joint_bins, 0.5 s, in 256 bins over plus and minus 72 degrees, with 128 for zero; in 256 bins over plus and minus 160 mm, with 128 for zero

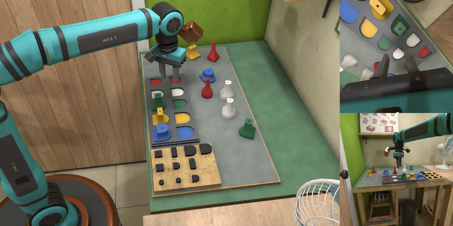R joints -26 -4 99 0 85 -32, 563 242 128, 0 0 -100, -84 54 -1, 38. Base. Camera 520 -623 823, 3 70 -71, 100 -8 -4

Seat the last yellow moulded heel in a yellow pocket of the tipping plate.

119 140 116 128 129 61 87 128 128 128
